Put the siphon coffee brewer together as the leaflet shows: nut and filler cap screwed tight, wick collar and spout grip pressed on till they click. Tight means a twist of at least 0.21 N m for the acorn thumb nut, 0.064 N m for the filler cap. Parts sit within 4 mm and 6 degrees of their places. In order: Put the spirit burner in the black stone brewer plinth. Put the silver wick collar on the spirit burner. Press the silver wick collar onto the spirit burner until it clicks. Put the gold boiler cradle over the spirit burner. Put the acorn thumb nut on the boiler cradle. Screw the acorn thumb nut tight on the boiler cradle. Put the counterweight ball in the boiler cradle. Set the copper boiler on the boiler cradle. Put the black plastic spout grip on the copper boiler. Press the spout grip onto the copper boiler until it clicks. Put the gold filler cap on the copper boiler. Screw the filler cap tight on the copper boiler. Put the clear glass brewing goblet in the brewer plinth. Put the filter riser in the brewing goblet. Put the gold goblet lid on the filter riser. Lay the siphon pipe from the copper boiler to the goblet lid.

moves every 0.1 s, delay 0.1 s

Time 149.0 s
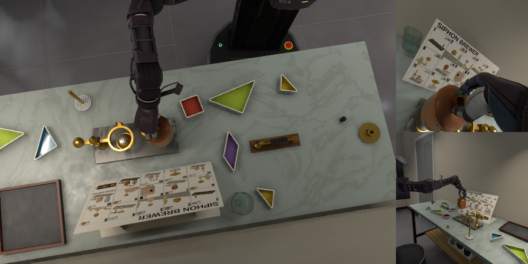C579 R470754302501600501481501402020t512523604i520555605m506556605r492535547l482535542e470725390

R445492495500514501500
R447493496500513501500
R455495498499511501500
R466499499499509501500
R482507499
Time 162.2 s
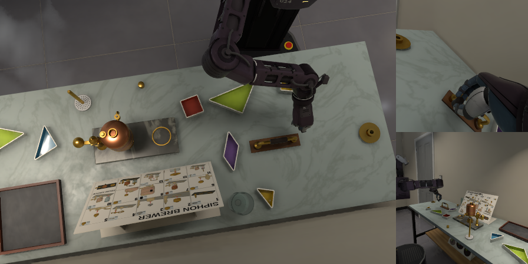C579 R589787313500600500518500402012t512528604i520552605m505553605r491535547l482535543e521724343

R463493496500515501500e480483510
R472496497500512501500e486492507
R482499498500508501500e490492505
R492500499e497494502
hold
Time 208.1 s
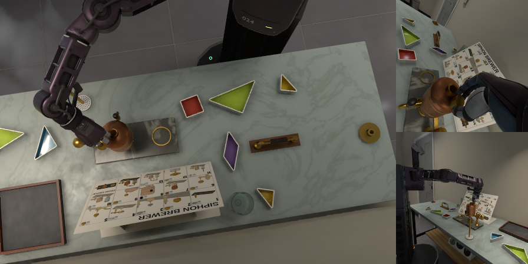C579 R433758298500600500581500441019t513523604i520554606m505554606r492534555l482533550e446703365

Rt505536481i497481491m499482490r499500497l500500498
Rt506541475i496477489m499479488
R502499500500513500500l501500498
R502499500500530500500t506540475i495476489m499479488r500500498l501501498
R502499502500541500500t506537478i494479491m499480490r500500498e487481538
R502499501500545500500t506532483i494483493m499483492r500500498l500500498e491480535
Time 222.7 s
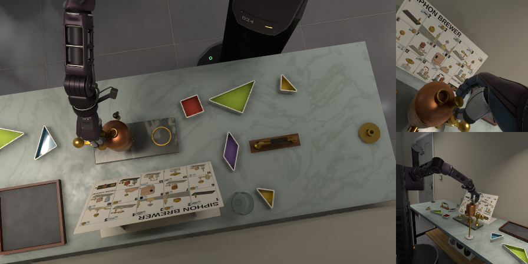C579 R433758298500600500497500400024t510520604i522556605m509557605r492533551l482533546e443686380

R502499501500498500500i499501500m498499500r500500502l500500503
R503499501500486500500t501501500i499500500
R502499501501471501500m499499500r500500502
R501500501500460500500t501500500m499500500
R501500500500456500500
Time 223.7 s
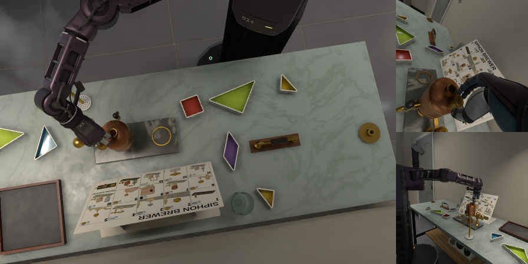C579 R433758297500600500579500439027t512519604i520559605m505559605r491534555l482533550e446703366

Rt500503500i500498500m500498500
Rt500505500i500495500m500495500
Rt500505500
Rt500505500i500495500m500495500
Rt501507498i499498499m500498499r500500499
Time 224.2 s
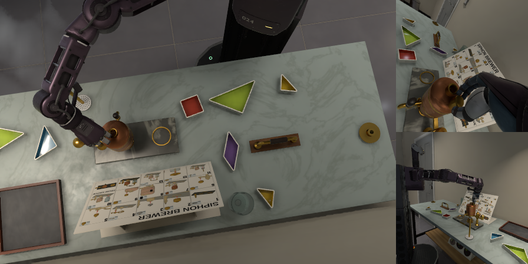C579 R433758298500600500581500441021t513522605i520555605m505555605r492534556l482533550e446703365

R502499501t502522492i498491497m500492496r500500498l501500499
Rt504535482i497484493m499485492r500500497l501500498
Rt505538479i497480492m499482491
Rt506538478i498478491m499481490r500500498l501500498
R502499500500513501500t506538477m500480489r500500498l500500498
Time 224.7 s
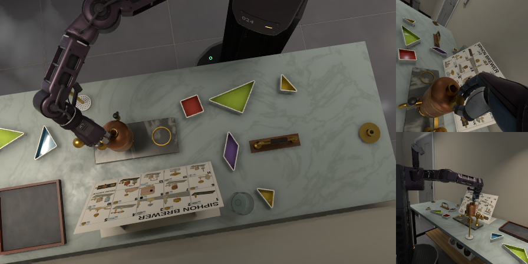C579 R433758298500600500581500441015t512527604i518554605m505553604r492534553l482533548e446703365

R501499500500531501500t506538478m499481490r500500498
R501499502500542500500t505536480i501479491m500483491r500500498l500500498e487480540
R501499502500545500500t503534482m501484492r500500498e491481534
R502499501500542500500t501532484i502482493m499486493r500500498l500501498
R503499499500538500500t500528487i503484494m499488494r500501498
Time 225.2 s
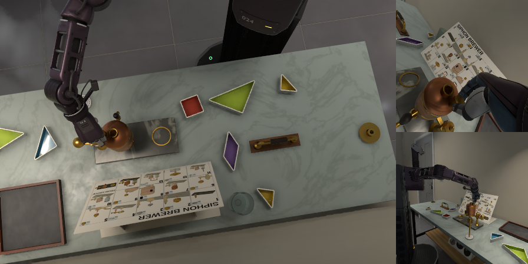C579 R433758298499600501541501409015t515526604i515554605m505552604r492533550l482533545e442696378

R502499499500532499500t499521492i501488496m498491496e506470499
R500499499500519499500t502507498i498496499m499496499r500500501l500499500
Rt504499500i496502500m501500500l500499501
Rt504497500i497504500m501503500
Rt502496500i498506500m501505500
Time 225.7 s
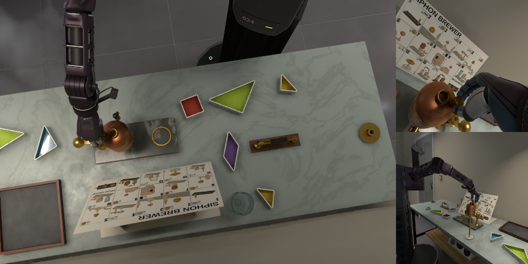C579 R433758297501600500497500400018t512523604i518554605m506553605r492534550l482533544e443686380

Ri499504500
Ri499500500
Rt499498500i501499500m500501500r500500502l501500501
R502500501500498501500t499499500i502500500m500502500
R503500501500484501500l500501503
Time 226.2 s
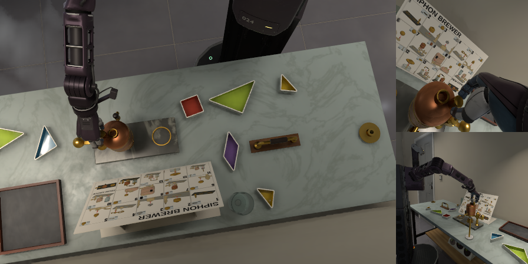C579 R433758297500600501497501400026t514519604i516558605m506557604r492534550l482533545e443686380

R503500501500469501500t499500500r500500502l500500503
R501500501500460500500i502501500l500500503
R500499501500456499500m499500500r500500502
R501499500499454499500r500500502
R502500500499456500500l500500501
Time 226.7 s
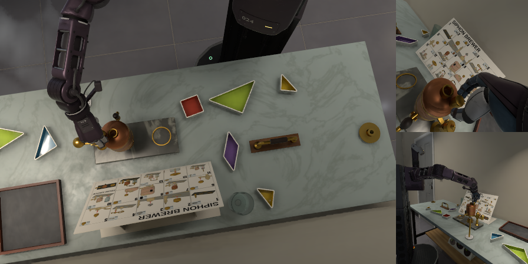C579 R433758298500600501548501412028t513519604i519559605m506559605r492534553l482533549e442698377

R503500500500469501500
R503499500500486501500r500500501
hold
Rt500503500i500498500m500498500
Rt500505500i500496500m500496500
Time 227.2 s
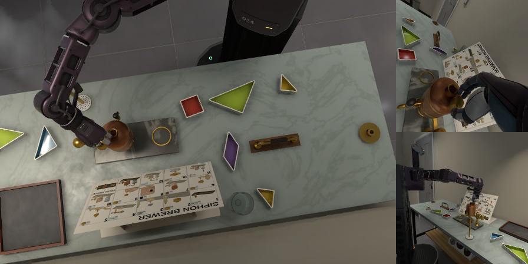C579 R434758297500600499581500441028t513519604i520559605m505559605r492533555l482533550e446703365

hold
Rt500504500i500496500m500496500
R501499501500500500500t500499500i500496500m500496500
Rt500503499i499500500m501500500
Rt501520493i499493497m500493497r500501498l500500499
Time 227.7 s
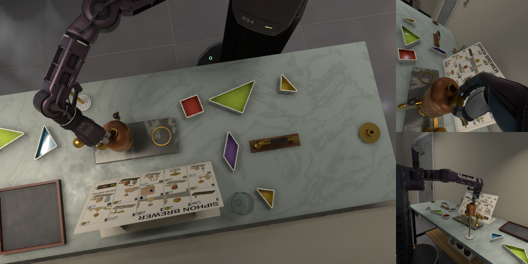C579 R433758298500600500581500441019t513522605i520554605m505554605r492533556l482533550e446703365

Rt504536482i498484493m499485492r500500497l500500498
R502499501500501500500t506543473i497478490m498480488l501500498
R502499500500514500500t507541474m499480489r500500498l501501498
R502499500500532500500t507541474i494478490m498478488r500500498l501501498e487486533
R502499502500543500500t508539475i491485493r500500498
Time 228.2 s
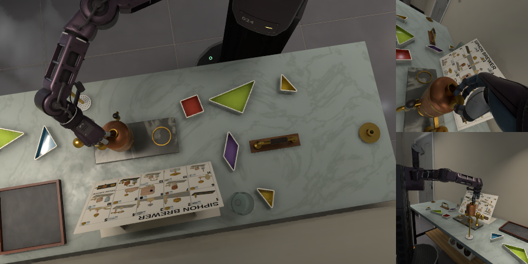C579 R433758297500600500572500431011t511528603i526548603m505554604r492534552l483533547e445702367

R502500502500545500500t508535480i492489495m499481491r500500498l500500498
R501500500500542500500t508528487i494490496m499484493r500500498l500500498e495485524
R501500498500537500500t507522491i497490497m501488495r500500498
R500500498500531499500t503515495i498493498m503492497e506471498
R500499499500518499500t498505498i500497499m500498499r500500501l500500501
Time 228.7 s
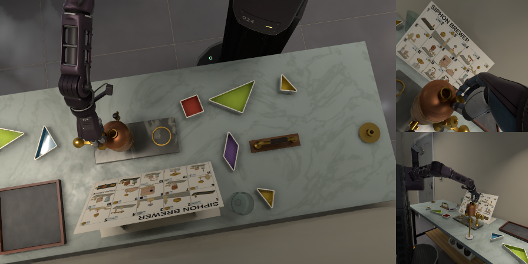C579 R433758298500600500507500400013t515527604i520554605m503553604r492534549l482534545e441693382

Rt496500499i500500499m499502500
R500500499500501500500t496498499i500502499m499505500
Rt497495500i500504500m499507501
R501499500t498494501i500506501m501506501r500500502l500500501
R503499500500497501500t499495501m502502501l500500502
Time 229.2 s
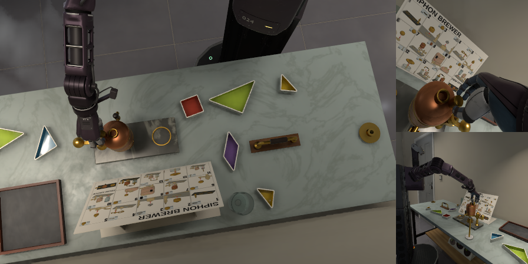C579 R433758297501600500497500400023t512522604i521557604m502558605r492534551l482534546e443687380

R504499501500483501500t501498501i499501501m503500500l500500502
R502500501501468501500t501500500r500500502
R500500502500459500500l500500501
R501499501499455499500l500500501
R502499500499454500500r499500502l500499502
